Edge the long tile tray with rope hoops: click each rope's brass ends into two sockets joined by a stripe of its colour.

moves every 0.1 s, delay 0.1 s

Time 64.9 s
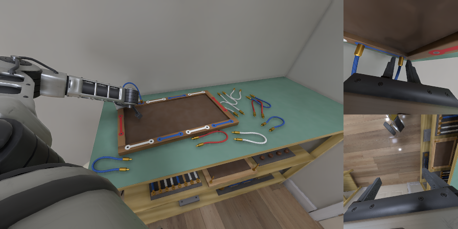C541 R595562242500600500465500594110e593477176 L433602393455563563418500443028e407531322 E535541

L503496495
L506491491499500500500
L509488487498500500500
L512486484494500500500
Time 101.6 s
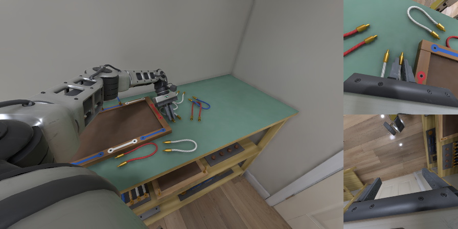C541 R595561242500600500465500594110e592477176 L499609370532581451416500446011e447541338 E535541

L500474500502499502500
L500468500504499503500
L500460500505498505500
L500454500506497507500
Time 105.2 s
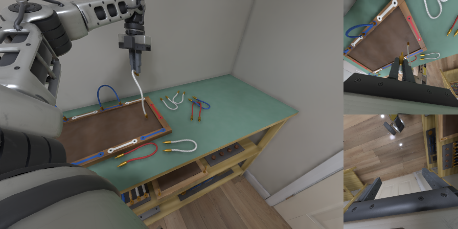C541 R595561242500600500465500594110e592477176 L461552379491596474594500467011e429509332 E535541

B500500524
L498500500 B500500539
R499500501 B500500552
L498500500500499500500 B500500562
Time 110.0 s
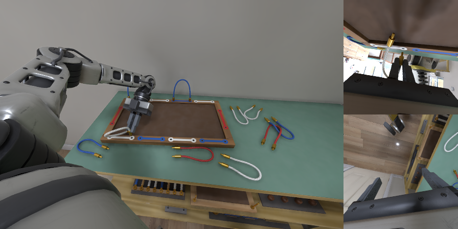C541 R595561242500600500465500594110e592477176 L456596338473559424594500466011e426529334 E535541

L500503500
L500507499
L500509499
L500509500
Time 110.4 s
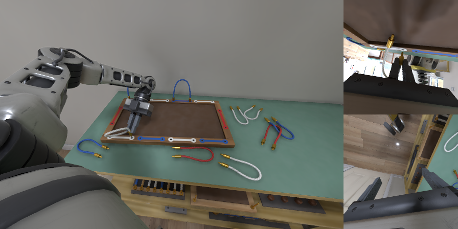C541 R595561242500600500465500594110e592477176 L456598337472559424594500466011e427530334 E535541

L500508500
L500508500
hold
L500503500
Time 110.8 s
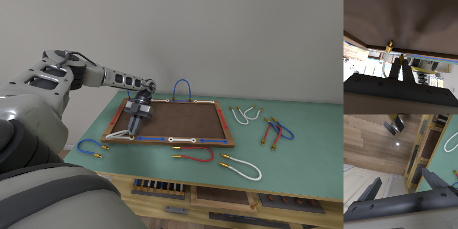C541 R595561242500600500465500594110e592477176 L456601338472559424594500466011e428532335 E535541

L500503500501499500500
hold
hold
L499507499502500499500
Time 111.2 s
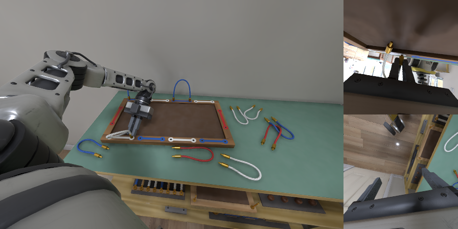C541 R595561242500600500465500594110e592477176 L456601338473559424594500466011e428532335 E535541

L499511499503500499500
L499509499
hold
hold
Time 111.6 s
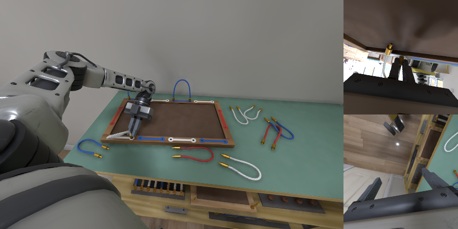C541 R595561242500600500465500594110e592477177 L456602338473560425594500466011e428532335 E535541

L500503500500500500500
L500499500499500500500
L501498500499500500500
hold
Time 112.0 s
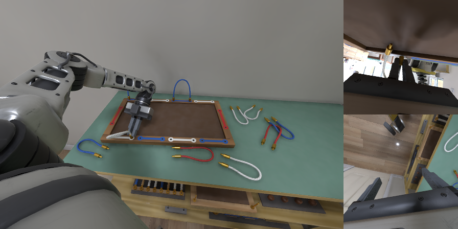C541 R595561242500600500465500594110e592477176 L456602337473559424594500466011e428532335 E535541

hold
hold
L500499500499500500517
L500500500
L500501500500500500500
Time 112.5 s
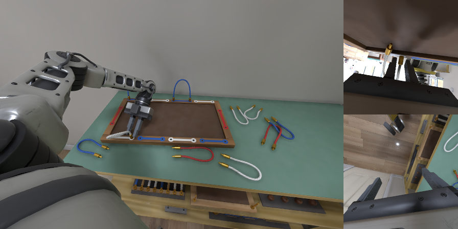C541 R595561242500600500465500594110e592477176 L456602337472559424594500466028e428532335 E535541

L500501500
hold
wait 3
L501498503
L502496506
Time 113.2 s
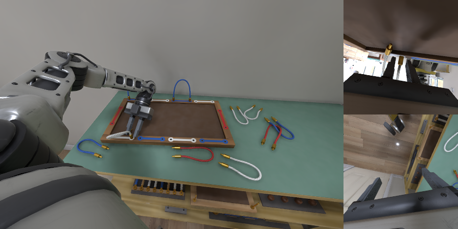C541 R595561242500600500465500594110e592477176 L456602338472559424594500466028e428532335 E535541

L504492510501500499500
L504489513502500499500
L503489514505500497500
L501490513509501496500
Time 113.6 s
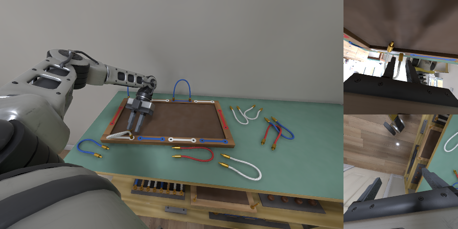C541 R595561242500600500465500594110e592477176 L458597343474562426594499466028e429530335 E535541

L498492510512501494500
L496494507515501492500
L496496505516501492500
L496496504517501492500
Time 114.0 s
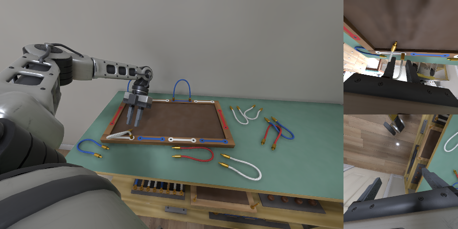C541 R595561242500600500465500594110e592477176 L457595346479577439593497464028e422527332 E535541

L496496505517501492500
L495495505517502492500
L495496504517502492500
L495497504517501492500
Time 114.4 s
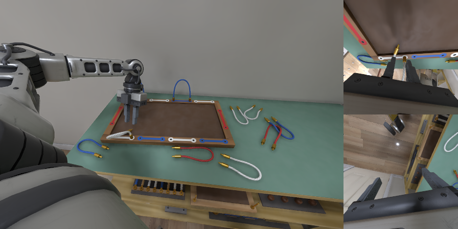C541 R595561242500600500465500594110e592477176 L454593348489593464592495461028e407526322 E535541

L495497503516501492500
L494498502516502492500
L494499500517502493500
L493500499517502493500
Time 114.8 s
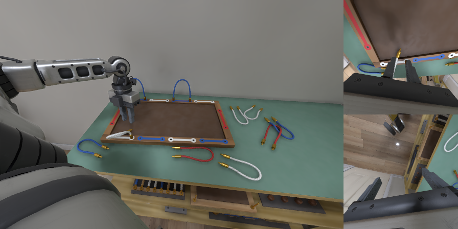C541 R595561242500600500465500594110e592477176 L452592349500599489590495457028e396530311 E535541

L493500499517502493500e478514466
L493500500517502493500e479516464
L494500500517502493500e482517463
L494500499517501493500
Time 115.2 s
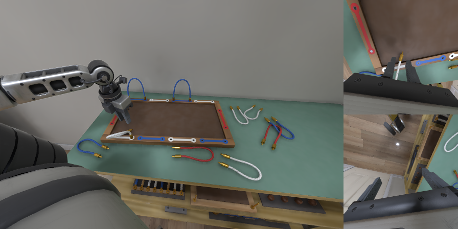C541 R595561242500600500465500594110e592477176 L449592349511598515589497454028e387536296 E535541

L494501499515501494500
L495500499513501495500
L497500500509501496500
L498500500506501498500
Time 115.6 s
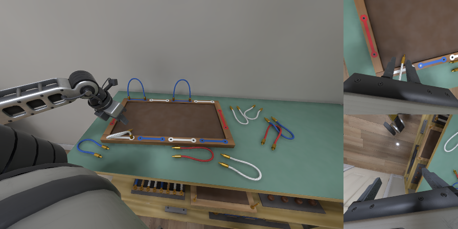C541 R595561242500600500465500594110e592477176 L447592349519593533588499452028e383541283 E535541

hold
hold
hold
L501505499502501498496
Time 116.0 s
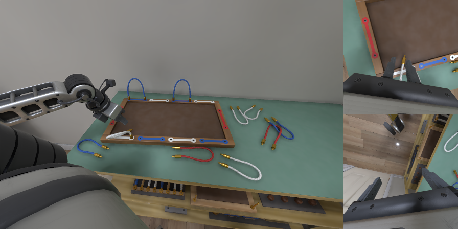C541 R595561242500600500465500594110e592477176 L447592349519592535587500451028e383541281 E535541

L503511497506502496500e498507484
L505519495509503494500e497509476
L506523494511504493500e499511473
L506522495510504495500e500509479
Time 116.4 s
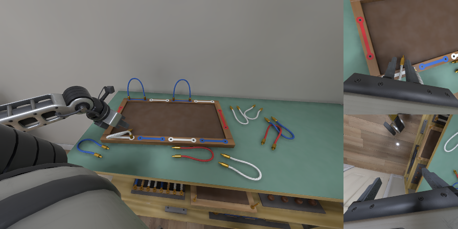C541 R595561242500600500465500594110e592477176 L449599347528585545585499448024e382544272 E535541

L505519498507503497500e500506489
L503513500e501505497
L501508501500500499500
L500504500
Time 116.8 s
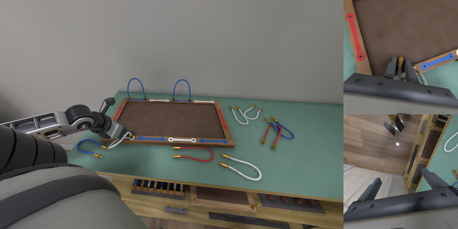C541 R595561242500600500465500594110e592477176 L450605347532581549584500446024e382547270 E535541

hold
hold
hold
L500501500500500500476
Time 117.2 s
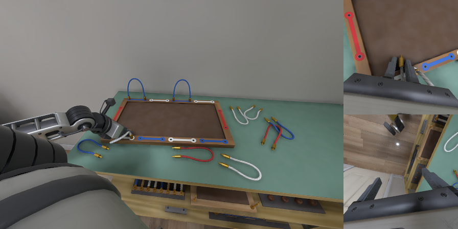C541 R595561242500600500465500594110e592477176 L450605347532581549584500446024e382547270 E535541

hold
hold
L500500500
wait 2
L500497500498500501500
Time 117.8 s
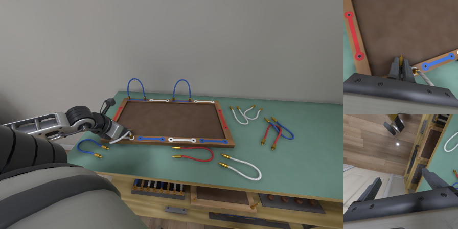C541 R595561242500600500465500594110e592477176 L450606347532581549584500446011e382547270 E535541

L500493500495499502500
L499489500491499504500
L497487499488499505500
L495488498485498506500
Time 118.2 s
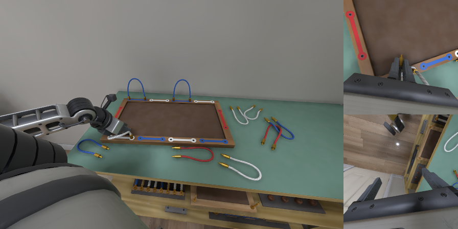C541 R595561242500600500465500594110e592477176 L450602347528587541585498447011e382545274 E535541

L493490497483497507500
L491493496482497508500
L489496495482497508500e505493524
L488498495483498508500e507493524
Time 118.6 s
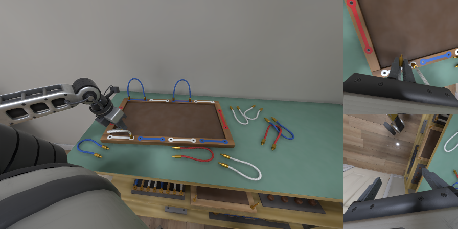C541 R595561242500600500465500594110e592477176 L446598345516598516587494452011e384539287 E535541

L489497495483498508500e508493524
L489497495483497508500
L489497496483497509500
L488498495483497509500
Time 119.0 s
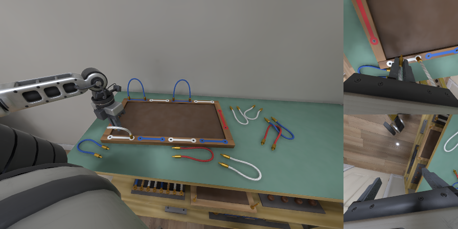C541 R595561242500600500465500594110e592477176 L441597342503600491590493457011e388536297 E535541

L489498495483497509500
L489498495483497509500
L489498495483498510500
L489498495484498510500
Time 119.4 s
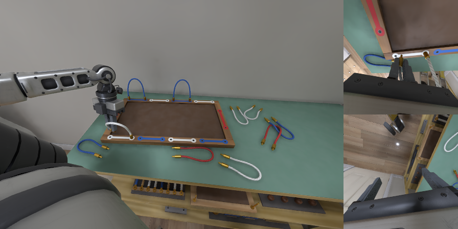C541 R595561242500600500465500594110e592477176 L436596340491593466593495462011e393532307 E535541

L490499496485498509500
L493502497487498508500
L496504498490499506500
L498503499494499504500
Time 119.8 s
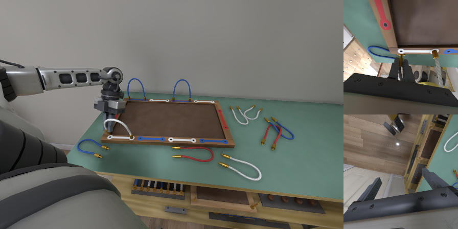C541 R595561242500600500465500594110e592477176 L433597339482583448594499465011e399530315 E535541

L499502500497499502500
hold
L500501500
hold
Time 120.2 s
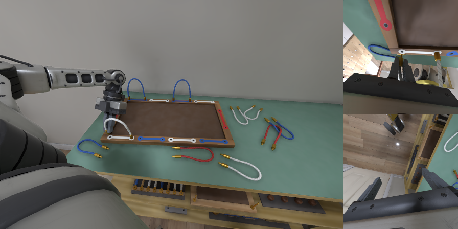C541 R595561242500600500465500594110e592477176 L433597339481581445594500466011e400529316 E535541

hold
L499504500
L499508500
L500509500
L500509500
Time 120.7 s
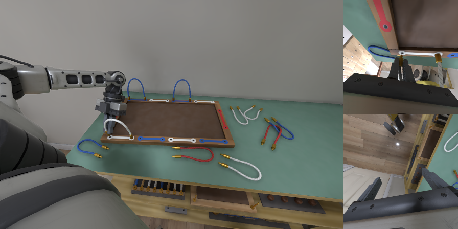C541 R595561242500600500465500594110e592477176 L432600339481581445594500466011e401530316 E535541

L500508500
L499508500
hold
L499504500
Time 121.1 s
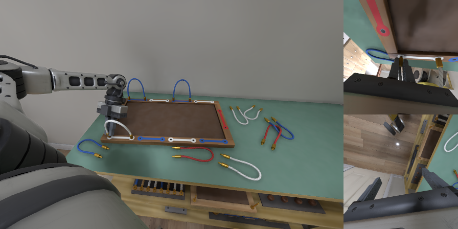C541 R595562242500600500465500594110e592477176 L432602339481581445594500466011e401530317 E535541

hold
hold
L499507499502500500500
L498511498
hold
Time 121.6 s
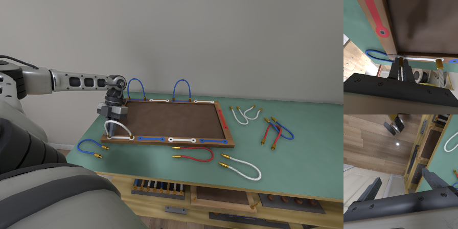C541 R595562242500600500465500594110e592477177 L432603339480582446594500466011e401530317 E535541

L498508498
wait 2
L499503499500500500500
L500499500499500500500
hold
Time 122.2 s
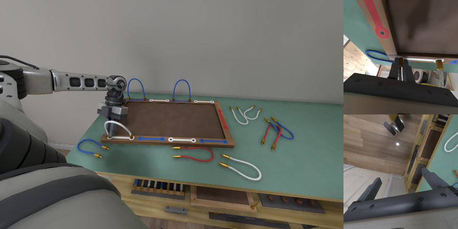C541 R595562242500600500465500594110e592477176 L433603339480581445594500466011e401530317 E535541

L500498500
hold
hold
L500499500499500500517
L500500500
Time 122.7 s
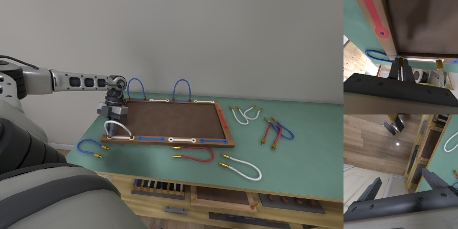C541 R595561242500600500465500594110e592477176 L432603339481581445594500466023e401530317 E535541

hold
hold
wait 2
L501497502
L502494505501500500500
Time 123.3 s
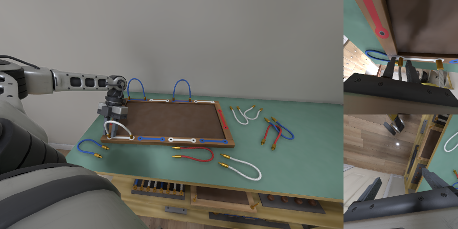C541 R595561242500600500465500594110e592477176 L432603339480581445594500466028e402530318 E535541

L503488509502500500500
L504484513503500500500
L506483517507500499500
L507484519511499499500
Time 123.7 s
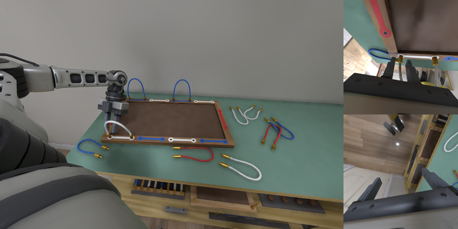C541 R595561242500600500465500594110e592477176 L434597343481583448594501466028e402529318 E535541

L507487519515499498500
L507489520518499497500
L507490520519499497500
L508490521519498497500
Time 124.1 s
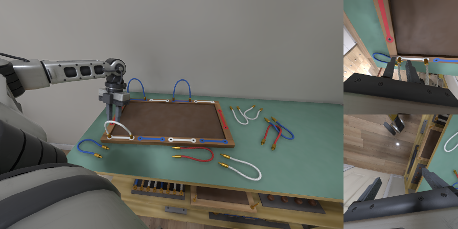C541 R595561242500600500465500594110e592477176 L437592352484594469595505468028e399529315 E535541

L510488524519498497500
L512486527519498497500
L516483532518498496500
L519480536517497496500
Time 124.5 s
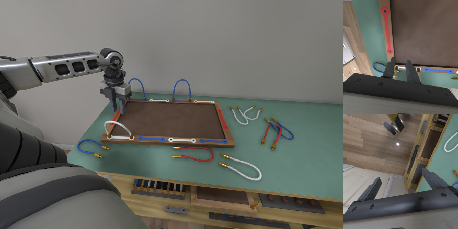C541 R595561242500600500465500594110e592477176 L441587361489599493596509473028e397529313 E535541

L521478539517497497500
L523476541517496496500
L524475542517496496500e514489513
L523477542517497496500e516487513
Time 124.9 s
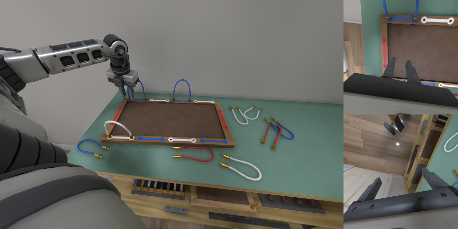C541 R595561242500600500465500594110e592477176 L450578378494598517597510480028e402526318 E535541

L524480543517497495500
L524484544518497495500
L525490544518496495500
L525496544518496494500
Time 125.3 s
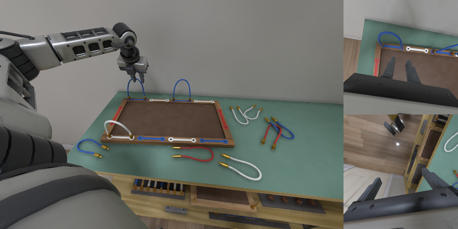C541 R595561242500600500465500594110e592477176 L461568399499590545599507488028e411521325 E535541

L523499541517497494500
L519500536515498495500
L514501525511499496500
L509501515506499498500
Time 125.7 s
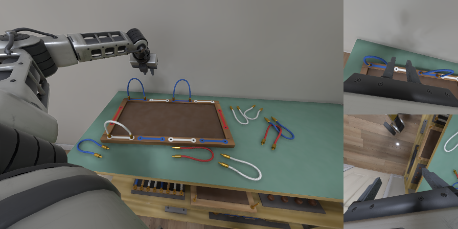C541 R595561242500600500465500594110e592477176 L471567415504577564600501493028e418521330 E535541

L504501507503500499500
hold
hold
hold
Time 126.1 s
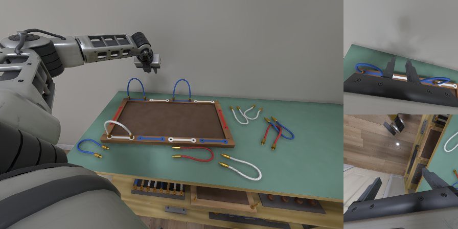C541 R595561242500600500465500594110e592477176 L472567418505574567600500493028e419522330 E535541

B500500497
B500500489
B500500477
L501500500 B500500464
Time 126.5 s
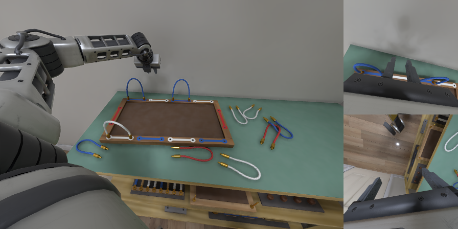C541 R595561242500600500465500594110e592477175 L472567418505574567600500493028e420522331 E535541

R500500499 L502500500 B500500452
B500500443
R500500499 B500500435
L501500500 B500500429
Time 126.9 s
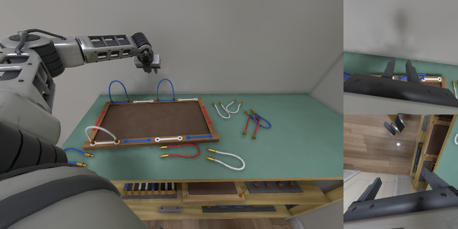C541 R595561242500600500465500594110e591477173 L473567418505574567600500493028e422522332 E535541

B500500425
B500500423
B500500423
B500500425
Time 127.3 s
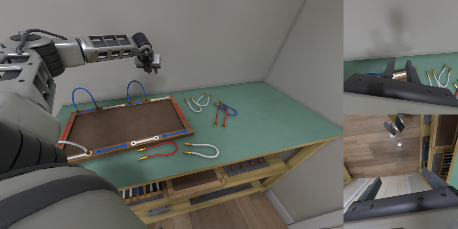C541 R595561241500600500465500594110e591477173 L473567418505574567600500493028e423522333 E535541

B500500429
B500500435
B500500444
R500500500 B500500453
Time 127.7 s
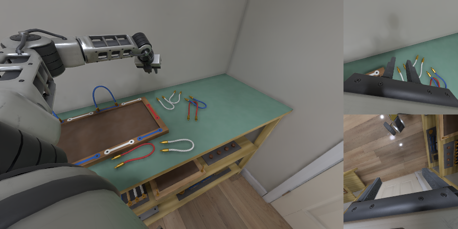C541 R595561241500600500465500594110e591477174 L473567418505574567600500493028e421522332 E535541

L499500500 B500500464
B500500476
R500500501 L498500500 B500500488
L497500500
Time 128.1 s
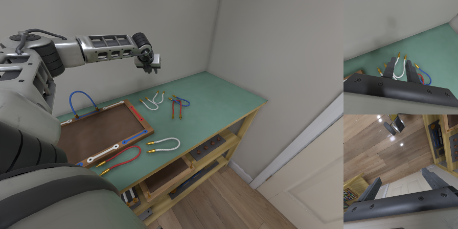C541 R595561241500600500465500594110e592477176 L473567418505574567600500493028e419522331 E535541

hold
hold
hold
L500506503
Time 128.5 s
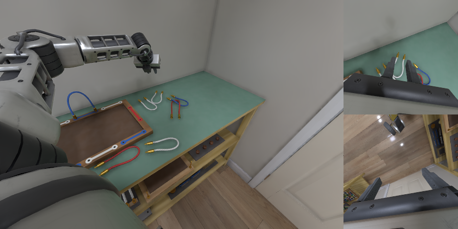C541 R595561242500600500465500594110e592477176 L472567418505574567600500493028e419522330 E535541

L500514506500501500500
L499526510500502500500
L499534514500502500500
L499539517500502500500
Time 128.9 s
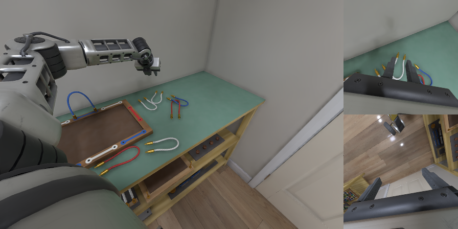C541 R595561242500600500465500594110e592477176 L472575421506574567600500491028e422525332 E535541

L500540518500503500500
L499541517500503500500
L499541517500503500500
L499539517500503500500
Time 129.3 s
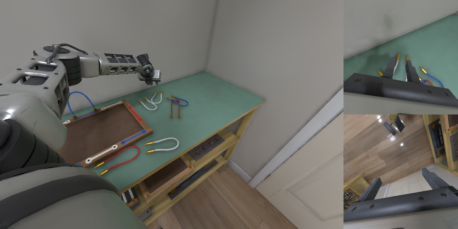C541 R595561242500600500465500594110e592477176 L472593429509574566599500487028e430532336 E535541

L500536515
L500529511501501500500
L500521508
L500513504
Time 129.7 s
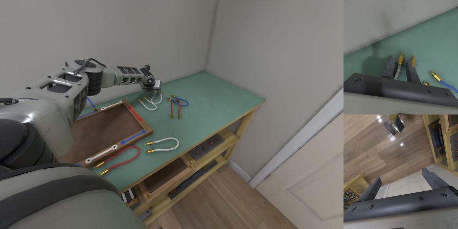C541 R595561242500600500465500594110e592477176 L472607435510574566599500485028e439540337 E535541

L501508502
L500503501
hold
hold
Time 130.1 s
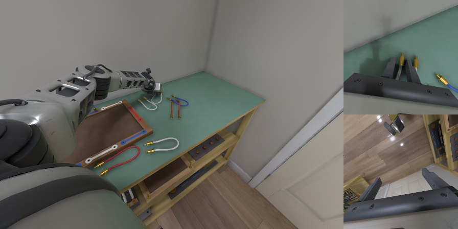C541 R595561242500600500465500594110e592477176 L472610436510574566599500485028e441542337 E535541

hold
L500500500500500500471
hold
hold
hold
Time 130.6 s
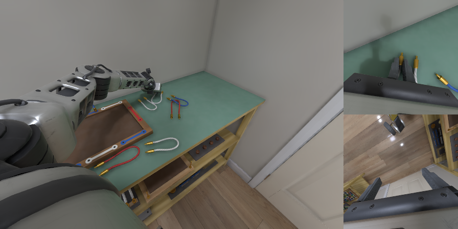C541 R595561242500600500465500594110e592477176 L472610436510574566599500485011e441542337 E535541

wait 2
L500497500
L500494500
L500488499499501500500
L500482498498501501500
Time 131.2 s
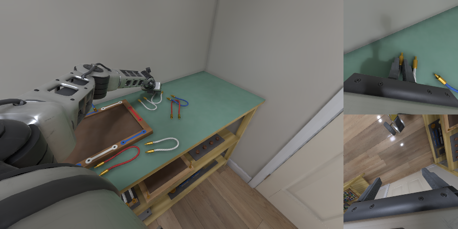C541 R595561242500600500465500594110e592477176 L472607435511574566599500484011e439540337 E535541

L500474496497501501500e492480501
L499469494495501502500e492478501
L498462490492501503500e489479498
L499457487490502503500e490480498
